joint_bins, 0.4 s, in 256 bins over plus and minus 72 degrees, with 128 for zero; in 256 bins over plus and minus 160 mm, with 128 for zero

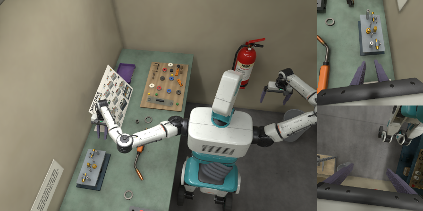R joints -16 128 24 112 -55 81 -148, 382 -335 219, 0 0 -100, 0 100 0, 128. L joints 73 131 -78 93 82 -100 -35, 3 722 148, -35 14 -93, -5 98 17, 33. Torso joints 306. Base. Camera -687 108 1600, 55 17 -82, 19 -98 -7

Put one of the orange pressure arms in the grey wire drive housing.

128 128 128 128 128 128 128 255 113 118 140 148 147 130 168 67 129 128 128 128
